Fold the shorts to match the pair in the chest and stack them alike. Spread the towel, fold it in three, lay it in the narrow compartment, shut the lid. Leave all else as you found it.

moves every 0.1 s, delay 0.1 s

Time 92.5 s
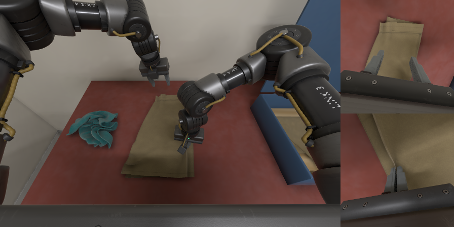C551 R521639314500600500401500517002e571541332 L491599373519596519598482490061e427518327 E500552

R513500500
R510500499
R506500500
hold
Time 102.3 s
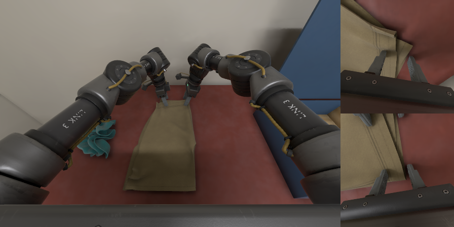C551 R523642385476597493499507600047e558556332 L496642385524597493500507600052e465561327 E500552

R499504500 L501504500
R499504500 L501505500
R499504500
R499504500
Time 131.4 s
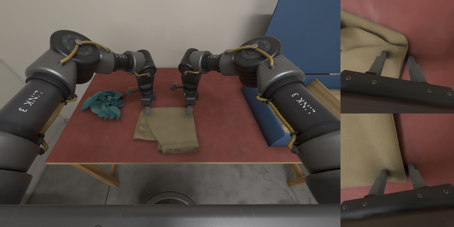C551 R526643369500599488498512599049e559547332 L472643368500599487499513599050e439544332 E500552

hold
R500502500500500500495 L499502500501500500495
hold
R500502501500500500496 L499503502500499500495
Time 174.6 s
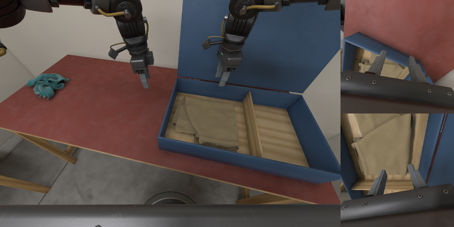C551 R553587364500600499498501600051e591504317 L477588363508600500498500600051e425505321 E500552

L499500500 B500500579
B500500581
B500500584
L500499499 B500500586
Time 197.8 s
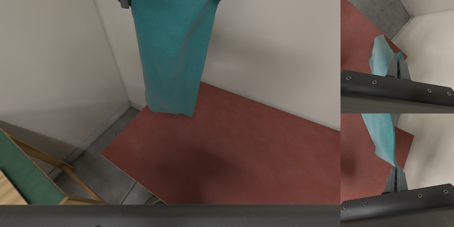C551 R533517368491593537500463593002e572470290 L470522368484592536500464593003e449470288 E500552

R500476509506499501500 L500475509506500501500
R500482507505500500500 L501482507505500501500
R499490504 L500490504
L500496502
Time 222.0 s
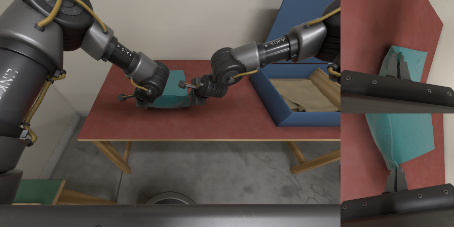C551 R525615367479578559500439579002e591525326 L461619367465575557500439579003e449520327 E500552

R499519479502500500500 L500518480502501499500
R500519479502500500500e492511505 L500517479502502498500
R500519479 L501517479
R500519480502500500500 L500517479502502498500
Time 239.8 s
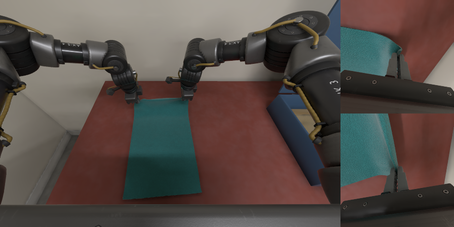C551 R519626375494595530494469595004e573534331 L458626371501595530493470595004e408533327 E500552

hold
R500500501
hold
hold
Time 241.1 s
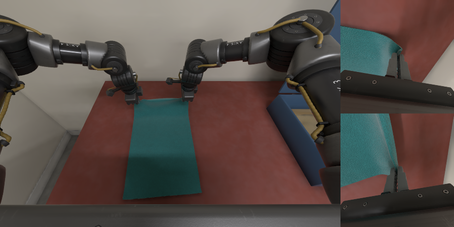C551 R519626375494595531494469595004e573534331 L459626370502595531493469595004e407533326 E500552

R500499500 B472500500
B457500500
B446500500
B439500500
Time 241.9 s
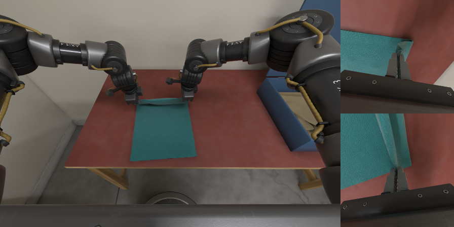C551 R519625375494595531494469595004e573534331 L459626371502595531493469595004e407533327 E500552

B467500500
B482500500
hold
hold
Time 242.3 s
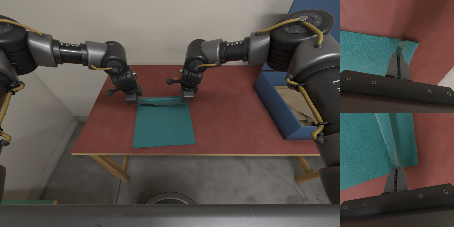C551 R519625375494595531494468595004e573534332 L459625371502595532493469595004e407533328 E500552

hold
hold
hold
hold
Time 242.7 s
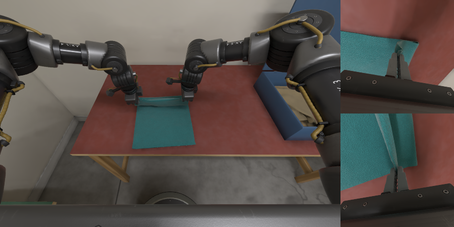C551 R519625375494595531494469595004e573534331 L459625371502595531493469595004e407533327 E500552

hold
hold
R501502499503500500500 L500502499503500500500
R501503496506500500500 L501503496506500501500
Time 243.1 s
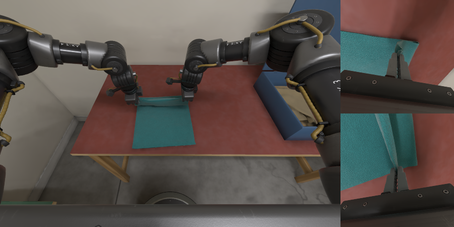C551 R519626375494595532494468595004e573534331 L459626370502595532493468595004e407533326 E500552

R502506493509500501500 L502506494509500501500
R502508493511499501500 L503508493511500501500
R502510493512499501500 L502510493512500501500
R502511494512499501500 L502511493512500501500
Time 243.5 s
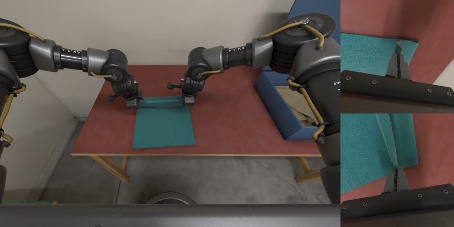C551 R520629373493590543494457590004e576536331 L459629368500590543494457590004e407536327 E500552

R501511493512500501500 L502511493513500501500
R502511493512500501500 L502511493513500501500
R502512493512500501500 L502512493513500501500
R502512494513500501500 L502513494512500501500
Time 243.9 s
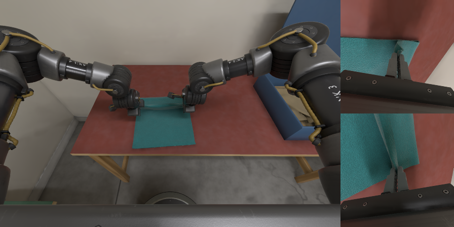C551 R520633370492582556495443582004e577540331 L460633366499582557494443582004e409541328 E500552

R502514494513500501500 L502515494512500501500
R501514494512500501500e493517503 L502514495512500501500
R501512495510500500500 L501512496510500501500
R501509496508500500500 L501509497508500500500
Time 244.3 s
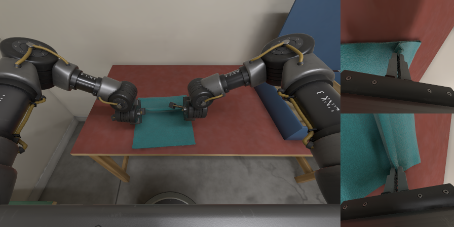C551 R521638368491573568495432573004e575547332 L461638364499573568495432573004e413548330 E500552

R501505498 L500505498505500500500
Le505501501
L500500500
R500500500
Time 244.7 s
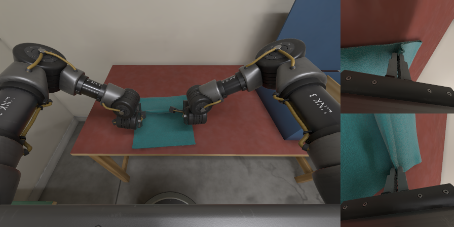C551 R521639367492571570495429570004e575549332 L461639363499570571495429570004e415550330 E500552

hold
R500501501500500500510 L500500500500500500510
R500501501500500500506 L500501501499500500507
R500501502500500500516 L500501501499500500517
L500500501
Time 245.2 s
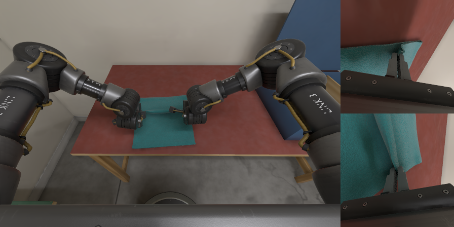C551 R521640368492571570495429571014e575549332 L461640364499571571495429571011e415550330 E500552

R500499500500500500520 L500499499500500500515
R501498499 L500498499
R501497497500499500504 L500498496
R501497494499500500500 L500498494499500500500
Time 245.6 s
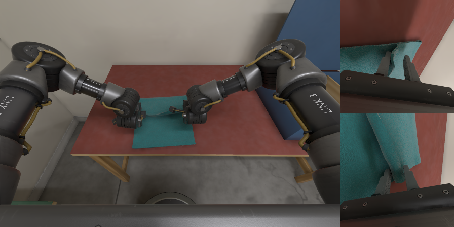C551 R521639368492571570495429571031e575549332 L461639364499571571495429571030e415549330 E500552

R501497491498500500500 L501497491498500500500
R500497489497500500500 L501497489497500500500
R500498489497500500500 L501497489497500500503
R501498489497500500500 L501498489497500500500
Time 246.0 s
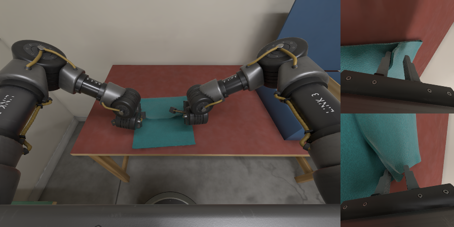C551 R522638365491573568495431572031e575547332 L461638360499573569495431573030e416548330 E500552

R501495489495500499503 L501495489495499500500
R501488488492500499500 L501488488491499500500
R501483487489501498504 L502483487488499500500
R502482485487501498500e501474498 L501481485487500500500
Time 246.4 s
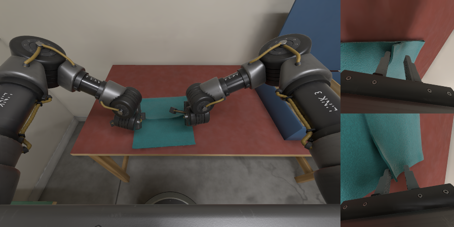C551 R522635360492578563494437577035e575543332 L462635356498578562494438578033e416543330 E500552

R502484483486501498500e503474497 L502484483486500500503
R502486482486500498500 L502486482486500500500
R502488479486500498500 L503488480486499500500
R502489477486500498500 L502489476486499500500
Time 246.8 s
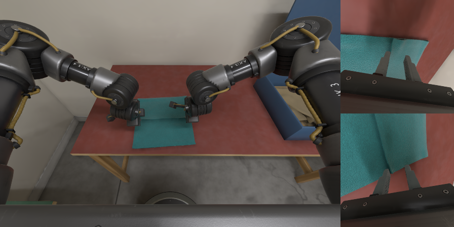C551 R523630354494587548493451587035e576534331 L462630350498588548494452588036e414535329 E500552

R503491473486501498500 L503490473486499500500
R503491470486501498500 L503491470486500500500e499485497
R503493468486500498500 L503492469486500500500
R503494468486500499500 L503494467486500499500
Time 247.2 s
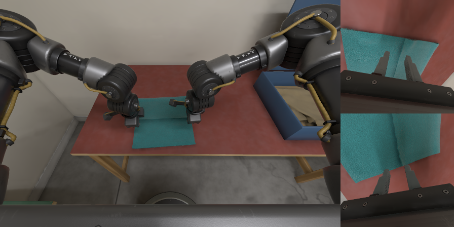C551 R524626344497595532493468594035e578530330 L463626340498595532493468595036e413530328 E500552

R503498468487500499500 L504497468487499499500
R503501469488500499500 L503501469488500499500
R503507471489500498500e499503501 L503508471489500500500
R503514472490500499500e499509502 L503514471490500500500
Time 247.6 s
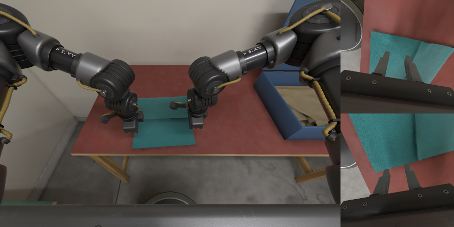C551 R525625332498599516493484598035e579529330 L464625328499599516493484598036e413530327 E500552

R502518475491500499500e498512503 L503518475491500500500
R502518479493500500500 L502517479493500499500
R501513486495500500500 L501512487495500499500
L500506493
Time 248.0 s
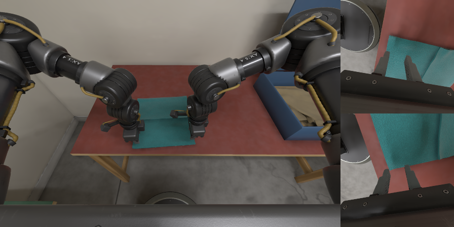C551 R525631323499600506493494600035e578534331 L465631319499600505493494600036e413536329 E500552

hold
hold
hold
hold
hold
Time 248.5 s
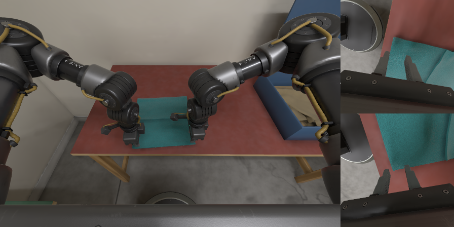C551 R525632322499600504493496600035e578535331 L465632318500600504493496600036e413536329 E500552

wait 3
R499509499 L499510499
R497519498500500499500 L497520498
R496527498 L496528497
R496525498 L495526498
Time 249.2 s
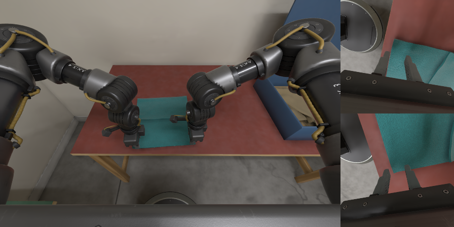C551 R525638322500600504493496600035e576540332 L464638317500600504493496600036e413541329 E500552

R498517498 L497517499
L499508499
hold
hold
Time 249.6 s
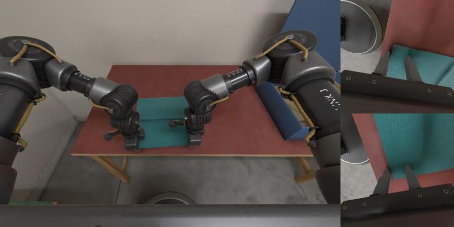C551 R524642321500600504493496600035e575543332 L464643317500600504493496600036e413546329 E500552

hold
hold
R500501500 L500501500
R500502500 L500502500
R500503500
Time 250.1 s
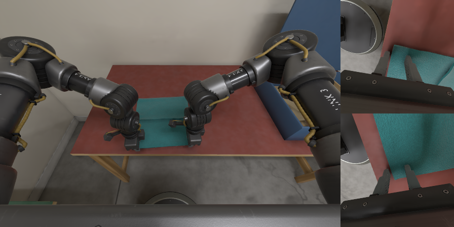C551 R524643321500600504493496600035e575544332 L464643317500600504493496600036e413546329 E500552

L500502500
R500502500 L500502500
R500502500 L500503500
R500503500 L500503500
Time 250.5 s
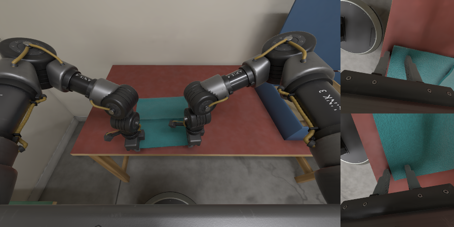C551 R524643321500600504493496600035e575545332 L464644317500600504493496600036e413547329 E500552

R500503500 L500503500
R500503500
hold
R500502500
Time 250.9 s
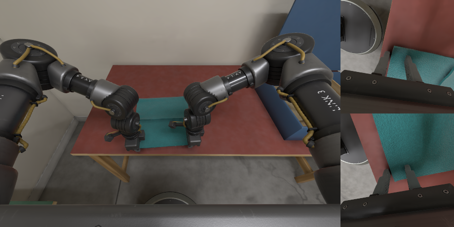C551 R524644322500600505493495600035e575545332 L464644317500600505493495600036e413547330 E500552

hold
L500502500
hold
R500502500500501500492 L500502500500500500492
hold
R500502500499500500492
R500502499499500500497 L500502499499500500497
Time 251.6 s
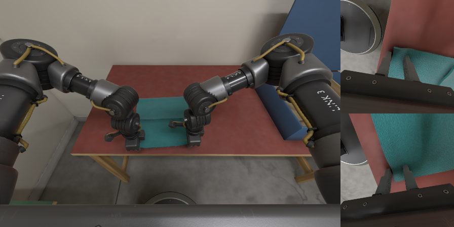C551 R524644322500600506493494600026e575545332 L464644317500600505493495600028e413547330 E500552

hold
R500502499
R500502499499499500492 L500502499499500500492
hold
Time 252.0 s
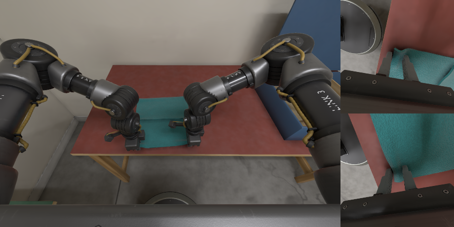C551 R524644322500600505493495600018e575545332 L464644318499600505493495600019e413547330 E500552

R500502499499500500496 L500502499499500500495
hold
R500503499499500500495 L500503498499500500495
L500502498
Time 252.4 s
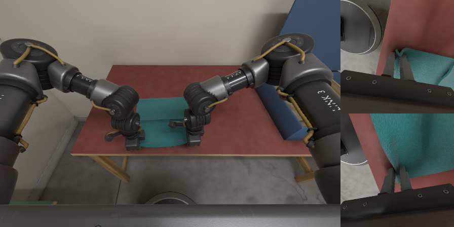C551 R524644322500600505493495600007e575545332 L464644318499600505493495600008e413547330 E500552

R500502499499500500497 L500502498499501500497
hold
hold
hold
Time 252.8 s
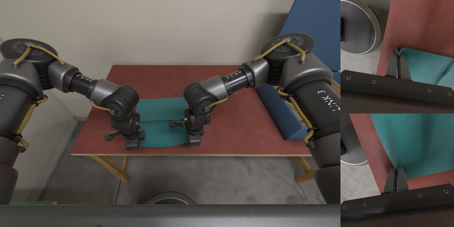C551 R524644322500600505493495600004e575545332 L464644317499600505493495600005e413547330 E500552

R501496500497500500497 L499496500497500499497
R501489501494500499500 L499490502494500499500
R500481504491500499500 L499482505490499499500
R499477505489500499500 L499477506488499499500
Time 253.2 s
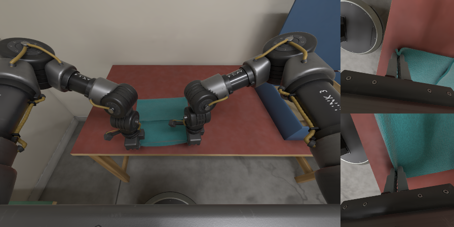C551 R524642322500600500493500600004e576542332 L464642318500600500493500600004e410544329 E500552

R499476506486500499500 L499475507486500499500
R500476507485500499500 L499476507485500499500
R500477508483500499500 L499478509484500499500
R500480509484500499500 L499480509484500499500
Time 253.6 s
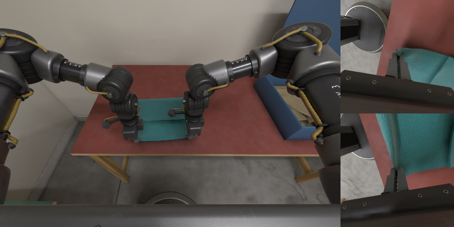C551 R524633325501599483493517598004e578537331 L463633320502599483493517598004e407539327 E500552

R499484508486500499500 L499484508486500499500
R499489506489500499500 L500488506489500499500
R500494503 L500494503
L500497501497500500500
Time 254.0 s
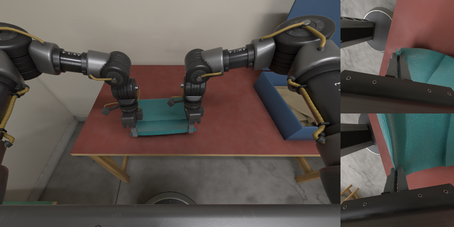C551 R524627327502594467493533594004e575536331 L463627323503594467493533594004e408537327 E500552

hold
R500500500499500500500 L500500500
R500500500
hold
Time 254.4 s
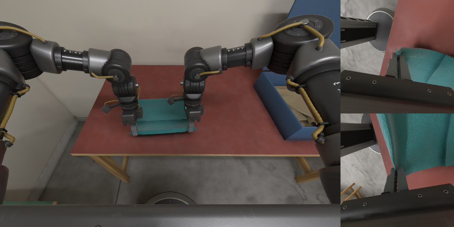C551 R524627328502594466493534594004e575536331 L463627324503594466493534594004e408537327 E500552

hold
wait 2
R501500499
hold
hold
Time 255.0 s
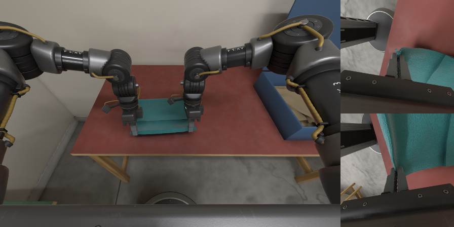C551 R524627327502594466493534594004e575536331 L463627324503594466493534594004e408537327 E500552

hold
B504500500
B513500500
B527500500
B541500500
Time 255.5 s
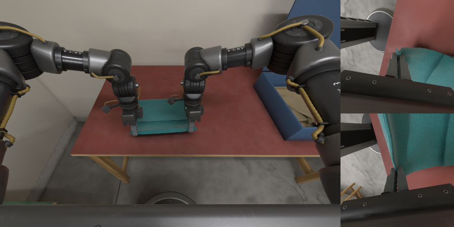C551 R524626328502594466493534594004e575536334 L463627324503594466493534594004e408537331 E500552

B553500499
B562500499
B564500499
B564500500
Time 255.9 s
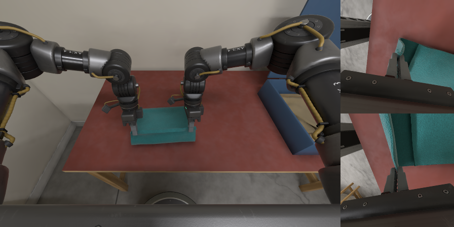C551 R524627327502594466493535594004e575536334 L463627323503594466493534594004e408537330 E500552

B559500500
B551500500
B539500499
B525500499
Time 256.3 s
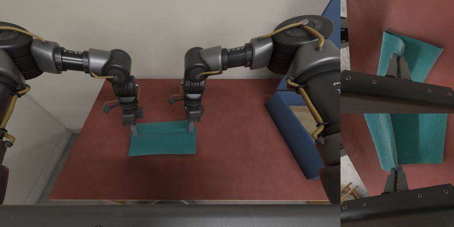C552 R524627327502594465493535593004e575536332 L463627323503594465493535594004e408537328 E500552

B511500500
R500498496
hold
hold
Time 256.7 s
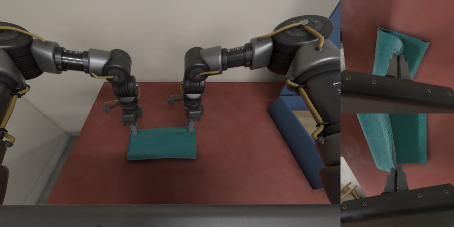C551 R524627328502594466493535594004e575536331 L463627324503594466493534594004e408537327 E500552

hold
hold
hold
hold
